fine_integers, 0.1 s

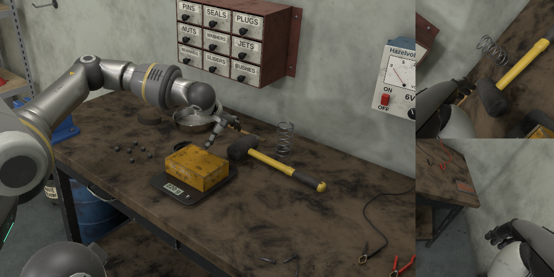R 535 -291 252, 0 0 -100, 100 0 0, 81, tips 13 -10 103, 18 89 104, 3 90 105, -11 90 102, -24 88 86. L 654 473 107, -8 8 -99, -71 -71 0, 81, tips 12 31 89, 18 -110 90, 3 -111 91, -11 -111 88, -26 -104 71. Camera 551 -567 728, 5 86 -51, 100 -6 0
53495,-29088,25162,-22223,-22202,-15,8060,1252,-1035,10329,1775,8898,10428,330,8962,10528,-1055,8989,10218,-2367,8784,8577,65447,47320,10716,-28537,11863,1676,8060,1247,3134,8855,1759,-10997,8972,311,-11057,9078,-1090,-11058,8785,-2553,-10426,7096

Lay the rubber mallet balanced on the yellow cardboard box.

53494,-29103,25154,-22213,-22195,-7,8060,1252,-1034,10330,1776,8898,10428,330,8961,10529,-1056,8989,10218,-2367,8783,8577,70189,49742,11141,-28116,11545,3139,8060,1213,3168,8823,1752,-11001,8965,317,-11121,9047,-1082,-11063,8778,-2547,-10563,6945
